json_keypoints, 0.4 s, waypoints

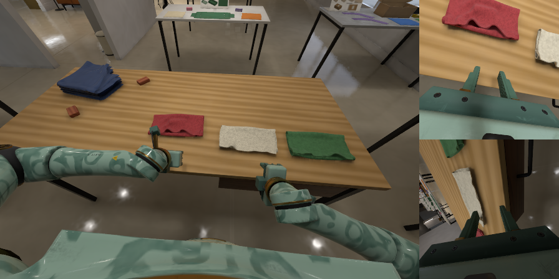R 362 -160 931, 69 0 -72, -72 -1 -69, 46. L 410 170 930, 61 -1 -79, 0 -100 1, 41. Base. Camera 123 7 1421, 60 5 -80, 8 -100 0
{"right": {"points": [278.7, -160.1, 1018.2, 385.6, -159.3, 954.2, 337.5, -159.8, 908.4]}, "left": {"points": [337.0, 170.6, 1024.7, 410.3, 139.7, 930.0, 410.3, 200.2, 929.5]}, "base": [0.0, 0.0, 0.000]}

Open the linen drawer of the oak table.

{"right": {"points": [278.3, -160.4, 1018.3, 385.2, -159.6, 954.4, 337.1, -160.1, 908.5]}, "left": {"points": [336.6, 170.3, 1025.0, 410.0, 139.4, 930.3, 410.0, 200.0, 929.9]}, "base": [-31.6, -77.0, -0.005]}
